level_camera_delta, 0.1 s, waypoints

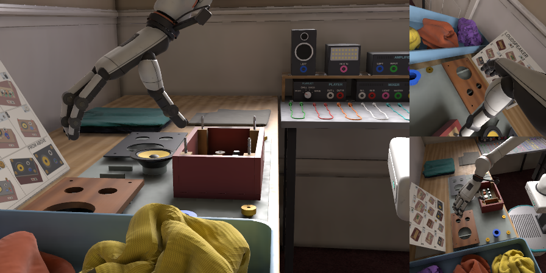R -145 197 897, 1 100 -2, -93 0 -37, 136, tips 21 -36 162, 30 168 164, 6 168 166, -18 168 160, -40 165 132. Base. Camera 347, 0 23 97, 100 2 0

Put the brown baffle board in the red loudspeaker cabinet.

R456513474501530501500t500496498i500499501m500500500r500500500l500500500 B500501500
